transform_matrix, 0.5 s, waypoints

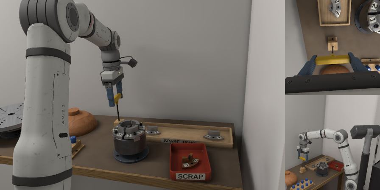R 576 80 134, 0 -1 -100, -100 -7 0, 81. Camera -198 -310 438, 89 32 -32, 31 -95 -8
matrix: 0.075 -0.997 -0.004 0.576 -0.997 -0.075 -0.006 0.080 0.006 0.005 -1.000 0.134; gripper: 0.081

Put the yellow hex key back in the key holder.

matrix: 0.075 -0.997 -0.004 0.575 -0.997 -0.075 -0.006 0.079 0.006 0.005 -1.000 0.107; gripper: 0.072
